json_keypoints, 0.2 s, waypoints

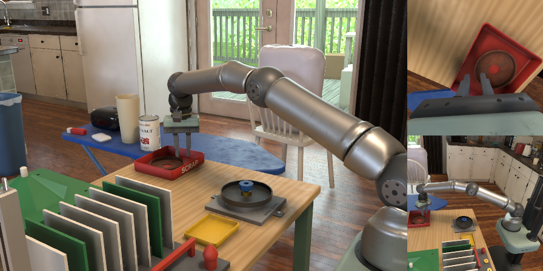R 729 -197 52, 0 0 -100, 82 57 0, 24. Base. Camera -58 817 533, 54 -78 -32, -83 -56 -2
{"arm": {"points": [728.8, -197.1, 171.8, 710.5, -209.5, 51.8, 746.9, -184.5, 51.8]}, "base": [0.0, 0.0, 0.000]}

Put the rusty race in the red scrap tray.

{"arm": {"points": [728.8, -197.2, 191.8, 710.5, -209.6, 71.8, 746.9, -184.4, 71.8]}, "base": [0.0, 0.1, 0.000]}
